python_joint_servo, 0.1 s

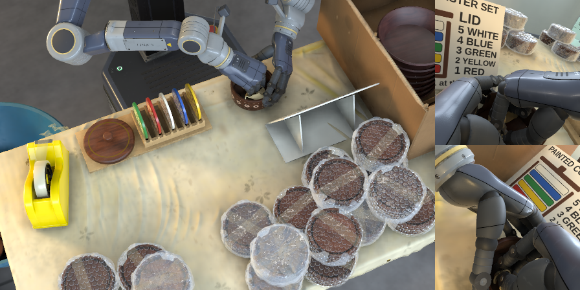R joints 32 60 -82 92 57 -53 20, 517 15 20, -3 23 -97, 77 62 12, 0, tips 17 44 122, 26 50 126, 5 36 119, -10 43 55, -22 42 51. L joints 0 16 -4 97 46 -66 20, 518 4 39, -3 -82 -57, -100 6 -2, 96, tips 17 4 125, 31 -126 113, 5 -116 122, -12 -113 119, -28 -99 105. Torso joints 424. Camera 1364 -508 1408, -46 22 -86, 46 89 -2
right.servo_j([0.565, 1.051, -1.428, 1.602, 0.991, -0.920, 0.355])
right.gripper.move(0.000)
right.move_thumb(0.017, 0.044, 0.122)
right.move_index(0.026, 0.050, 0.126)
right.move_middle(0.005, 0.036, 0.119)
right.move_ring(-0.010, 0.043, 0.055)
right.move_little(-0.022, 0.042, 0.051)
left.servo_j([-0.004, 0.278, -0.072, 1.686, 0.801, -1.147, 0.342])
left.gripper.move(0.096)
left.move_thumb(0.017, 0.004, 0.125)
left.move_index(0.031, -0.126, 0.113)
left.move_middle(0.005, -0.116, 0.122)
left.move_ring(-0.012, -0.113, 0.119)
left.move_little(-0.028, -0.099, 0.105)
torso.move(0.424)

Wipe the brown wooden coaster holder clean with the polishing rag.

right.servo_j([0.626, 0.869, -1.457, 1.674, 0.612, -0.732, 0.462])
right.move_thumb(0.019, 0.067, 0.109)
right.move_index(0.017, 0.031, 0.116)
right.move_middle(0.004, 0.033, 0.116)
right.move_little(-0.022, 0.042, 0.050)
left.servo_j([-0.005, 0.282, -0.072, 1.675, 0.794, -1.158, 0.357])
left.move_thumb(0.014, -0.029, 0.126)
left.move_index(0.031, -0.128, 0.112)
left.move_middle(0.004, -0.091, 0.126)
left.move_ring(-0.012, -0.104, 0.122)
left.move_little(-0.027, -0.097, 0.106)
